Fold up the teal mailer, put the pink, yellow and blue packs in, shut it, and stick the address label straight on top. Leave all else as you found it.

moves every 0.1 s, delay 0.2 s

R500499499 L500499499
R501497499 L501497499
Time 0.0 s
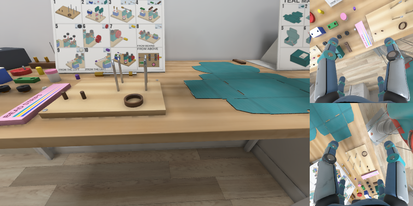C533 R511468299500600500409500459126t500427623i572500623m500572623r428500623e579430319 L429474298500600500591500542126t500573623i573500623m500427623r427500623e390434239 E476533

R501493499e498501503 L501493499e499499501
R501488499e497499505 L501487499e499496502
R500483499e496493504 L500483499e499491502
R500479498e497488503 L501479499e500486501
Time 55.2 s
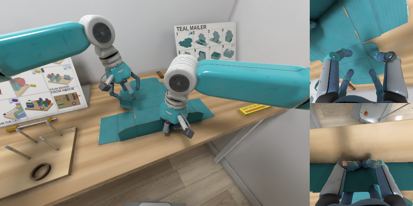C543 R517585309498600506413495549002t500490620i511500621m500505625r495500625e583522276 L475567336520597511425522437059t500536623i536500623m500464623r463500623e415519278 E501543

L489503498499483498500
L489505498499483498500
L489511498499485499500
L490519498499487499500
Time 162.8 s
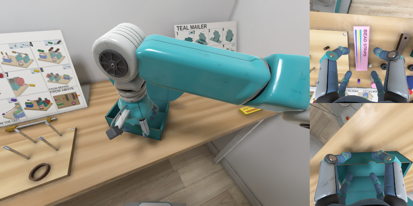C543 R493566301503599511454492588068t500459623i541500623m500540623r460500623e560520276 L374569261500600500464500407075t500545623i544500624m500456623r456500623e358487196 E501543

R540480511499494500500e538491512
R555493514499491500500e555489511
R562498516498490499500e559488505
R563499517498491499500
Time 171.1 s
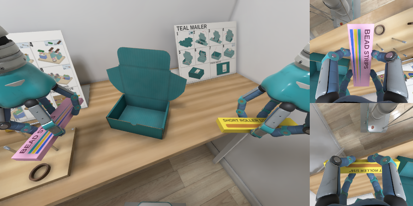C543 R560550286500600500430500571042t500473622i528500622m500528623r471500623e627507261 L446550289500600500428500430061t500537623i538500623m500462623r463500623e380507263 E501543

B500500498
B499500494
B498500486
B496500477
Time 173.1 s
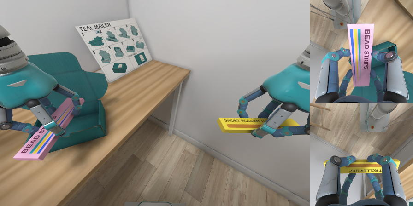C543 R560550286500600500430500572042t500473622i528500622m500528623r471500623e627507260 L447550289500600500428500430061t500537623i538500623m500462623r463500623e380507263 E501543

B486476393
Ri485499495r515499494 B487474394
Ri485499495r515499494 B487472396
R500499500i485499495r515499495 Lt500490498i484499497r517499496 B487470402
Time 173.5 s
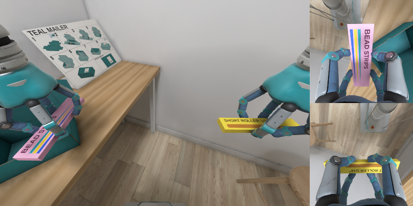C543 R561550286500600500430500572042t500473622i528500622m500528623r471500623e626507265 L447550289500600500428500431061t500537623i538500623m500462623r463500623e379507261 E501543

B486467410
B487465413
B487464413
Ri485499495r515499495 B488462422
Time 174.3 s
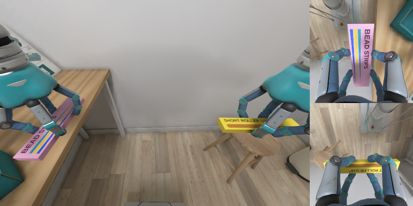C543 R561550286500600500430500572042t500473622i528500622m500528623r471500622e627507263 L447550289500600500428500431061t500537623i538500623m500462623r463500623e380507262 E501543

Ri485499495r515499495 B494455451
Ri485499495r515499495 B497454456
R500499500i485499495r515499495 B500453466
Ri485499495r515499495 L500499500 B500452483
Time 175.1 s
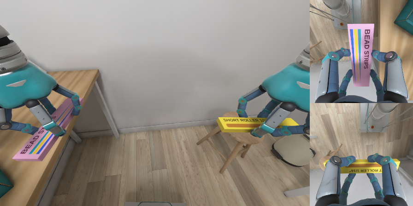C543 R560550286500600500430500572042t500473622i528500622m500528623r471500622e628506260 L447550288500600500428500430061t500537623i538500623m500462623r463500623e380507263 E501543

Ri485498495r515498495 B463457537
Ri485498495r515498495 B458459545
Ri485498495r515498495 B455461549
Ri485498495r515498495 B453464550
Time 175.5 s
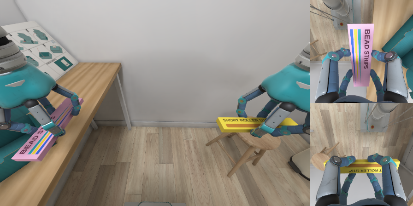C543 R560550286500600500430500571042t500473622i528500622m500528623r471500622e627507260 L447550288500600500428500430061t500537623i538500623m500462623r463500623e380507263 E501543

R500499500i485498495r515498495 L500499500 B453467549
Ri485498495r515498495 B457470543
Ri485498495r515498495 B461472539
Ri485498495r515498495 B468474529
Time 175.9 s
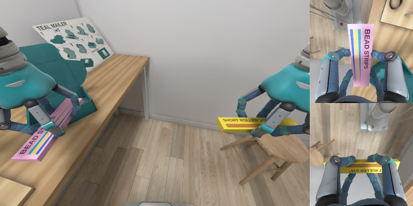C543 R560550286500600500430500571042t500473622i528500622m500528623r471500622e627507261 L446550288500600500428500430061t500537623i538500623m500462623r463500623e380507264 E501543

Ri485498495r515498495 B475476516
Ri485498495r515498495 B483476503
Ri485498495r515498495 B491477492
Ri485498495r515498495 B499477494
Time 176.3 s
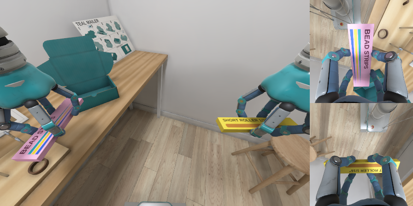C543 R560550286500600501430499571042t500473622i528500622m500528623r471500622e628507261 L446550288500600500428500430061t500537623i538500623m500462623r463500623e380507265 E501543

Ri485498495r515498495 B507477514
Ri485498495r515498495 B515477545
Ri485498495r515498495 B522479568
R499499501i485498495r515498495 L498499500 B527481582
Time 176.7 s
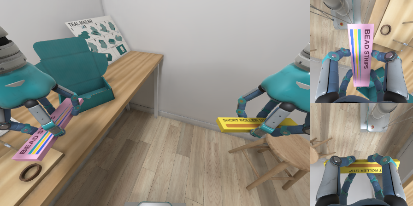C543 R560550286500600501430499571042t500473622i528500622m500528623r471500622e627507261 L446550288500600500428500430061t500537623i538500623m500462623r463500623e380507264 E501543

Ri485498495r515498495 L499499500 B531483592
R499499501i485498495r515498495 B535486599
Ri485498495r515498495 B538490604
Ri485498495r515498495 B540493607
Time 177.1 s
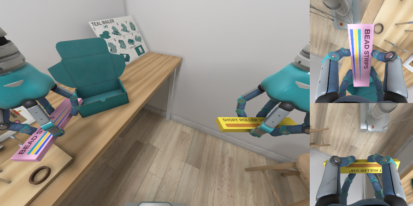C543 R560550287500600501430499571042t500473622i528500622m500528623r471500622e627507261 L446550288500600500428500430061t500537623i538500623m500462623r463500623e379507263 E501543

Ri485498495r515498495 B540495605
Ri485498495r515498495 B539499601
Ri485498495r515498495 Li484499497m499516496r517499495 B538502594
Ri485498495r515498495 B534504580
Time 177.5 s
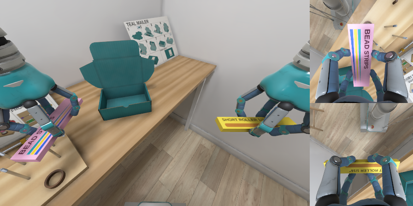C543 R560550287500600500430500571042t500473622i528500622m500528623r471500622e628507255 L446550288500600500428500430061t500537623i538500623m500462623r463500623e381507265 E501543

Ri485498495r515498495 B530506563
Ri485498495r515498495 B524509543
R500499498i485498495r515498495 B518511521
Ri485498495r515498495 L500499500 B511512502
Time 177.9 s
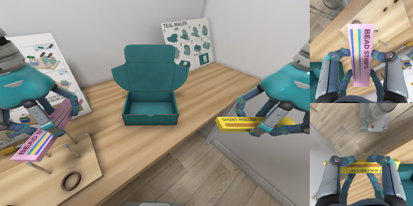C543 R560550287500600500430500571042t500473622i528500622m500528623r471500622e627507261 L446550288500600500428500430061t500537623i538500623m500462623r463500623e379507263 E501543

R502498497i485498495r515498495 L501498499
Ri485498495r515498495
Ri485498495r515498495
Ri485498495r515498495
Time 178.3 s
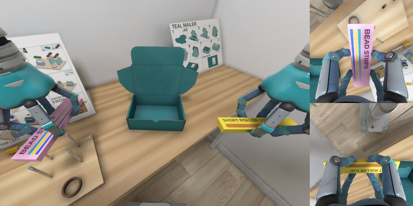C543 R560550286500600500430500571042t500473622i528500622m500528623r471500622e627507261 L446550288500600500428500430061t500537623i538500623m500462623r463500623e379507263 E501543

Ri485498495r515498495
Ri485498495r515498495
Ri485498495r515498495
Ri485498495r515498495
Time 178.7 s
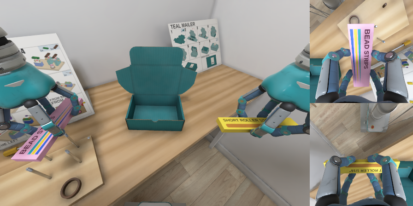C543 R560550286500600500430500571042t500473622i528500622m500528623r471500622e627507261 L446550288500600500428500430061t500537623i538500623m500462623r463500623e379507263 E501543

Ri485498495r515498495
Ri485498495r515498495
R495499502i485498495r515498495 B500500500
R485500508i485498495r515498495
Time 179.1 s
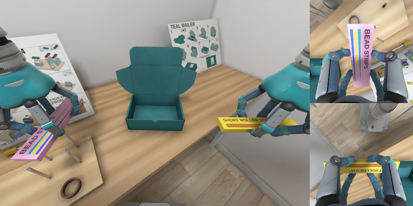C543 R560550286500600500430500571042t500473622i528500622m500528623r471500622e627507261 L446550288500600500428500430061t500537623i538500623m500462623r463500623e380507263 E501543

R473501517i485498495r515498495e477498526
R462502523500501500500i485497495r515497495e466497534
R454502527i485497495r515497495
R451502529500501500500i485497495r515497495
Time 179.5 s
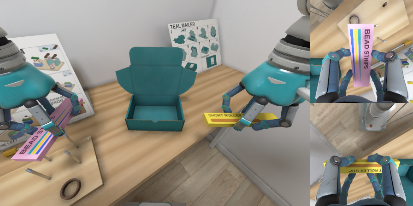C543 R549551293500600500430500572042t500473622i528500622m500528623r471500622e617507271 L446550288500600500428500430061t500537623i538500623m500462623r463500623e379507263 E501543

R451502530i485497495r515497495
R452503530i485497495r515497495
R452503529500501500500i485497495r515497495
R451502529i485497495r515497495
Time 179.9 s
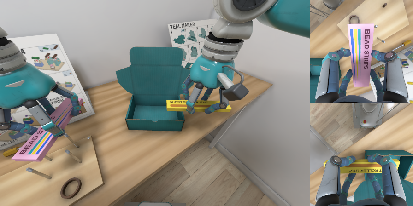C543 R530552305500600500431500572042t500473622i528500622m500528623r471500622e601508280 L446550288500600500428500430061t500537623i538500623m500462623r463500623e380507263 E501543

R455507527i485497495r515497495
R462516523501501501500i485497495r515497495
R473523517i485497495r515497495
R489523507i485497495r515497495
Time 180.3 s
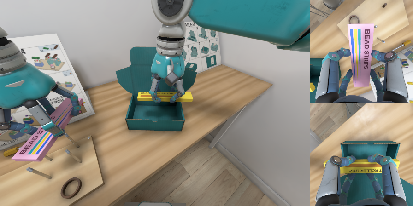C543 R508557319500600500432500573042t500473622i528500622m500528623r471500622e573506288 L446550288500600500428500430061t500537623i538500623m500462623r463500623e380507263 E501543

R498517501i485497495r515497495 Li484499497r516499496
R501508499i485497495r515497495 Li484499497r516499496
Ri485497495r515497495 Li484499496r516499495
Ri485497495r515497495
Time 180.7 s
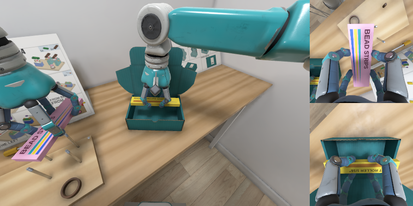C543 R505565321500600500432500573042t500473622i528500622m500528623r471500622e568508286 L446550288500600500428500430061t500537623i538500623m500462623r463500623e380507263 E501543

Ri485497495r515497495
R501502500i485497495r515497495
R500508500i485497495r515497495
R500516501i485497495r515497495
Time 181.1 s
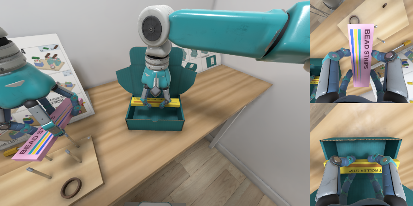C543 R505565321500600500432500574042t500473622i528500622m500528623r471500622e569508286 L446550288500600500428500430061t500537623i538500623m500462623r463500622e380507263 E501543

R499525502i485497495r515497495
R499528502i485497495r515497495
R500526502i485497495r515497495
R500521501i485497495r515497495 Li484499496r516499496
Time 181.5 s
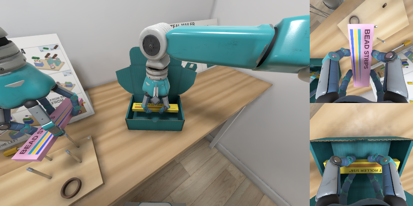C543 R505576322500600500432500574042t500473622i528500622m500528623r471500622e566511284 L446550288500600500428500430061t500537623i538500623m500462623r463500622e380507263 E501543

R500515500i485497495r515497495
R500509499i486497495r515497495
R500505499t500510497i486497495m500484494r515497495
R500503500i486497495r515497495
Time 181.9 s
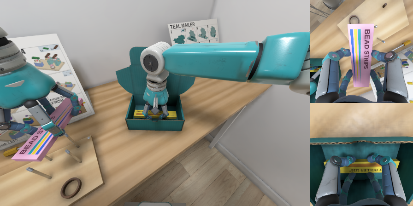C543 R505583322500600500432500573042t500473622i528500622m500528623r471500622e563514282 L446550288500600500428500430061t500537623i538500623m500462623r463500622e380507263 E501543

Ri486497495r515497495
R500499499i486497495r514497495
Ri486497495r514497495
Ri486497495r514497495
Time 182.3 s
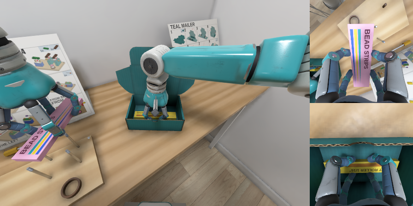C543 R505584322500600500432500573042t500473623i528500622m500528623r472500622e562514282 L446550288500600500428500430061t500537623i538500623m500462623r463500622e380507263 E501543

Rt500506498i492498498m500491497r508498498 Li484499496r516499496
Rt500501500i499500500m500499500r501500500 Li484499496r516499496
R500498500t500499500i501500500m500501500r499500500 Li484499496r516499496
Rt500497500i502500500m500502500r498500500 Li484499496r516499496
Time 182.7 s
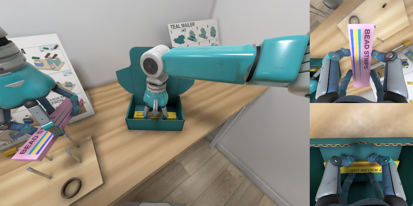C543 R505584322500600500432500574043t500472623i528500623m500529623r471500623e562514282 L446550288500600500428500430061t500537623i538500623m500462623r463500622e380507263 E501543

R500493499t500496500i503500500m500503500r497500500 Li484499496r516499496
R500485499t500493500i507500500m500507500r493500500 Li484499496r516499496
R500473498t500488500i512500500m500512500r488500500 Li484499496r516499496
R500460497t500491500i509500500m500509500r491500500e512486511 Li484499496r516499496
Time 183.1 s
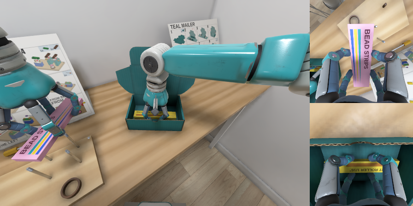C543 R505581322500600500432500574052t500467623i532500623m500533623r467500623e564513282 L446550288500600500428500430061t500537623i538500623m500462623r463500622e380507263 E501543

R506454496501496500500t500495500r495500500 L505499502500496500500i484499496r516499496e504500505
R517453495503486501500t500499500r499500500 L515499508500488500500i484499496r516499496e512497516
R531458495505475503500 L528500515500478500500i484499496r516499496e523497526
R542467495507466504500 L540501522500469500500i484499496r516499496e537503531
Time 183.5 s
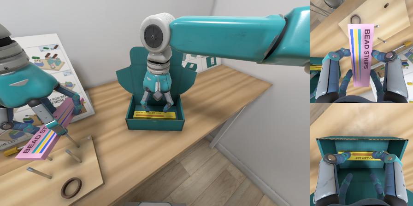C543 R508563321499600503425497567069t500459623i541500623m500541623r459500623e574507287 L449550290500600500434500424061t500537623i538500623m500462623r463500622e382506266 E501543

R549472495509459505500 L548502526500462500500i484499496r516499496e546504533
R549474495509458505500 L550502526500460501500i484499496r516499496e549503530
R549474495509458505500 L550501527501460500500i484499496r516499496e552506523
R550474495510457505500 L550502527501459500500i484499496r516499496e554508516
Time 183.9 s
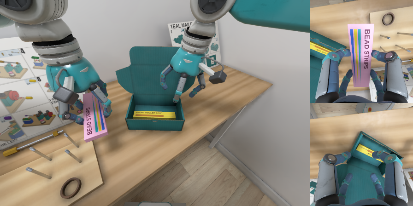C543 R527550319488599511402486515069t500459623i541500623m500541623r459500623e600500285 L468552301500600499482499402061t500537623i538500623m500462623r463500622e400507280 E501543

R545476495509462504500 L550502527501459500500i484499496r516499496
R535481497507470503500 L550502527501460500500i484499496m500517496r516499496
R522488498504480502500 L545507525501463500500i484499496r516499496
R509494499502491501500 L539515522501468500500i484499496r516499496
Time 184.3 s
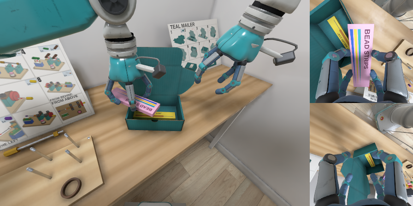C543 R546540318474596512411481459069t500459623i541500623m500541623r459500623e622491275 L491554314499600499542500409061t500537623i538500623m500462623r463500622e425510286 E501543

L528522515501477499500i484499496r516499496
L512523507501489499500i484499496r516499496
L501517501i484499496r516499496
L499508499i484499496r516499496
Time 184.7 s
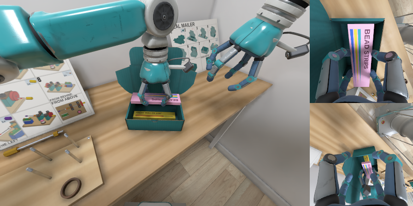C543 R549539318472595512415481451069t500459623i541500623m500541623r459500623e625490273 L503561321500600499570500429061t500537623i538500623m500462623r463500622e439511286 E501543

Li484499496r516499496
Li484499496r516499496
Li484499496r516499496
R500498499 L499502500i484499496r516499496
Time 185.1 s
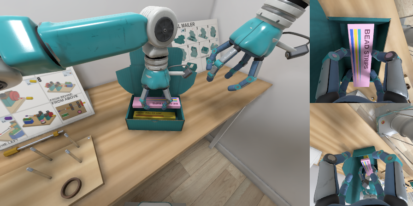C543 R549539318473595512415481451069t500459623i541500623m500541623r459500623e625490273 L503565321500600500571500429061t500537623i538500623m500462623r463500622e441513284 E501543

L500510501500501500500i484499496r516499496
L500519501500502500500i484499496r516499496
L500526502500502500500i484499496r516499497
L500527502i484499496r516499497
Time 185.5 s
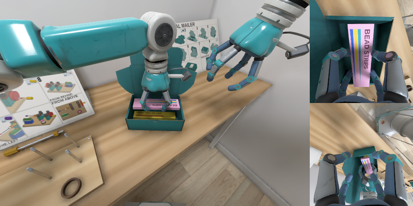C543 R549539318473595511415481451069t500459623i541500623m500541623r459500623e625490273 L503570322500600500569500428061t500537623i538500623m500462623r463500622e441514283 E501543

L500521500500501500500i484499496r516499496
L500514500i484499496r516499496
L500508500i484499496r516499496
L500503499i484499496r516499496
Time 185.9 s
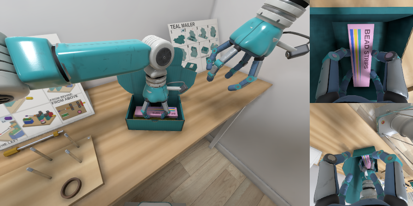C543 R549539318473595512415481451069t500459623i541500623m500541623r459500623e625490273 L503580322500600500568500427061t500537623i538500623m500463623r463500623e444516281 E501543

Li484499496r516499496
L500499499i484499496r516499496
Li484499496r516499496
L500499499i484499496r516499496
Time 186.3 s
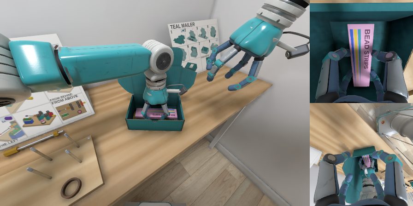C543 R549539318473595512415481451069t500459623i541500623m500541623r459500623e625490273 L503581322500600500568500427061t500537623i538500623m500463623r463500623e445516281 E501543

Lt500494499i491499498m500509498r509499498
L500498499t500499500i499500500m500501500r501500500
Lt500501500i501500500m500499500r499500500
L500497499t500503500i502500500m500498500r498500500
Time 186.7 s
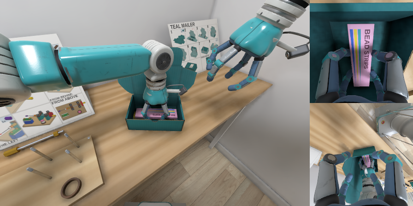C543 R549539318473595512415481451069t500459623i541500623m500541623r459500623e625490273 L503581322500600500568500427062t500537623i539500623m500462623r462500623e445516281 E501543

L499493499t500504500i503500500m500497500r497500500
L499484499t500506500i506500500m500494500r494500500
L500472498t500506500m500494500r494500500e491492508
L500458497t500503500i503500500m500497500r496500500e489488511
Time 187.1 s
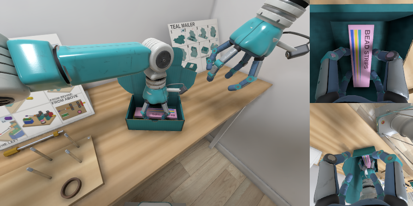C543 R549539318473595511415481451069t500459623i541500623m500541623r459500623e625490273 L503578322500600500568500427070t500542623i543500623m500458623r458500623e444516281 E501543

L492452493499500498500e479490509
L477456486497501494500
L461466479495503489500
L447478473494504485500
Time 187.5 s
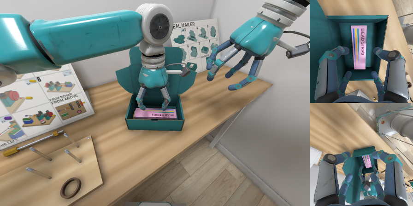C543 R549539318473595512415481451069t500459623i541500623m500541623r459500623e624490273 L498559319505600498568496427077t500545623i545500623m500455623r455500623e433513285 E501543

L440485470492505483500
L438487468492505482500
L438487468492505483500
L439488468493505484500
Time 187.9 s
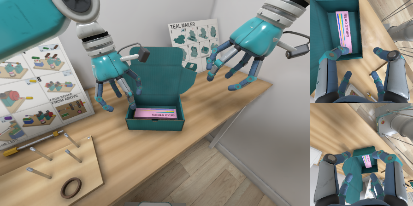C543 R549539318473595511415481451069t500459623i541500623m500541623r459500623e625490273 L474551306528595487559472424077t500545623i545500623m500455623r455500623e402519272 E501543

L440489469495505485500
L439490468497504488500
L439492468500504492500
L439493468504504494500
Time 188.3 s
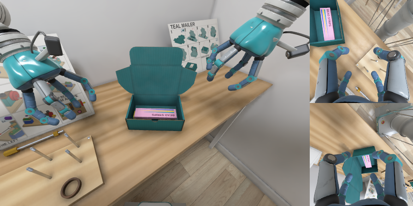C543 R549539318473595511415481451069t500459623i541500623m500541623r459500623e625490273 L448546292547585478545455423077t500545623i545500623m500455623r455500623e377517249 E501543

L439494467506503496500
L440494467507503498500e473470437
L440496467508504499500e482471438
L439498467508506500500e489473441
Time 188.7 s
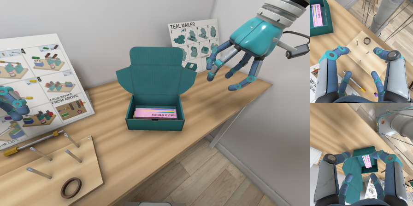C543 R549539318473595511415481451069t500459623i541500623m500541623r459500623e625490273 L424544279552584482539459418077t500545623i545500623m500455623r455500623e364508228 E501543

L439501467508508502500e496477447
L440504467508511504500e501482455
L440508467507514505500
L440511466507517507500
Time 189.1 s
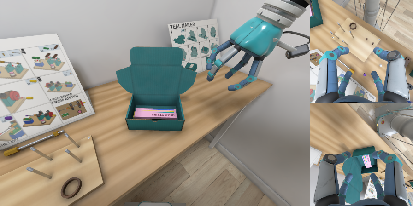C543 R549539318473595511415481451069t500459623i541500623m500541623r459500623e625490274 L394544264548587488528472408077t500545623i545500623m500455623r455500623e360494198 E501543

R500499500 L441513467507518508500
L441514468507519509500
L442515468507519509500
L444515468507519508500
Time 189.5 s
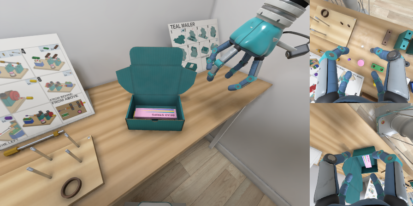C543 R549539318473595512415481451069t500459623i541500623m500541623r459500623e625490274 L368550250534593487504485401077t500545623i545500623m500455623r455500623e362490185 E501543

L446515469507517508500
L449515471506515509500
L451515473506513509500
L453515474506511509500
